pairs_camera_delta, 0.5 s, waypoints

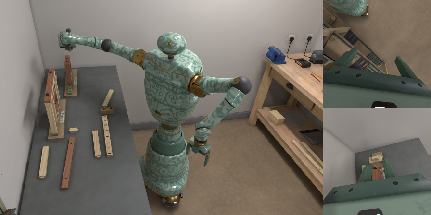R -691 -445 1990, -22 12 97, 97 -8 23, 31. L 193 280 1479, -7 80 60, 75 44 -50, 110. Base. Camera 2021, 7 -80 -60

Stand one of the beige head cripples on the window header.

R: position x=-27 y=+30 z=+17 rotation rx=+3.5 ry=-0.6 rz=+0.4 grip=-31 | L: position x=+0 y=+0 z=+0 | base forward=+0 left=+0 turn_left=+0.0
